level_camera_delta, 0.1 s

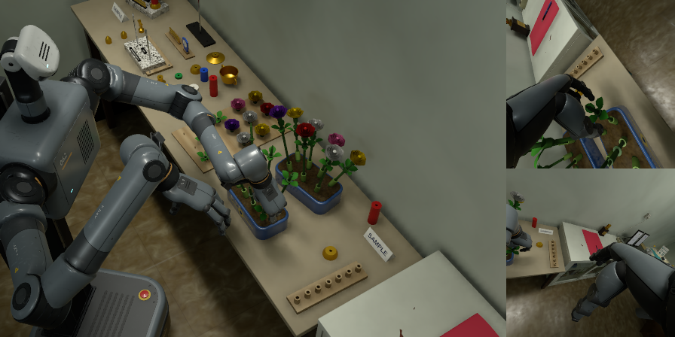R -108 1073 791, 0 100 0, 98 0 -19, 96, tips 17 -13 122, 29 106 123, 6 107 125, -18 107 121. L 53 1392 1050, -4 90 44, -64 -36 68, 32, tips 17 -13 123, 27 -80 124, 6 -44 75, -13 -40 66. Base. Camera 2333, 1 76 65, 100 -1 0

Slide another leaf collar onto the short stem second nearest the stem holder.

R500500500 L500477489500500500500t500500500i500500500m500500500r500500500 B500500500
